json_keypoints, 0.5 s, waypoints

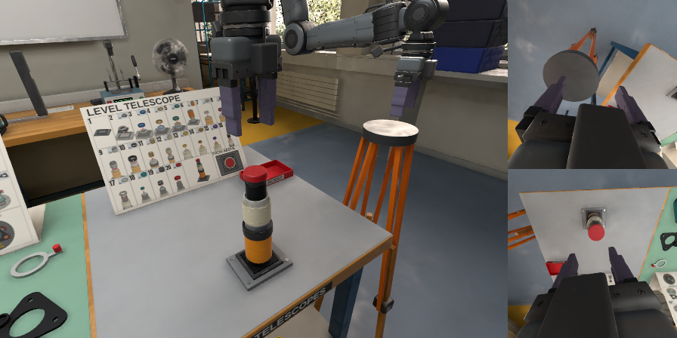R 377 -277 1141, 0 0 -100, -11 -99 0, 60. L 487 184 1078, 0 0 -100, 0 -100 0, 94. Base. Camera 653 -563 1272, -61 63 -48, 74 68 -4
{"right": {"points": [376.5, -276.8, 1260.9, 381.3, -237.5, 1140.9, 372.8, -316.6, 1141.0]}, "left": {"points": [487.5, 184.0, 1197.7, 487.5, 126.9, 1077.7, 487.5, 240.9, 1077.6]}, "base": [0.0, 0.0, 0.000]}

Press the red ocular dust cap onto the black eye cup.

{"right": {"points": [341.6, -250.9, 1277.3, 345.8, -211.8, 1157.1, 337.3, -290.9, 1157.4]}, "left": {"points": [487.4, 184.1, 1197.7, 487.4, 127.1, 1077.7, 487.4, 241.1, 1077.7]}}
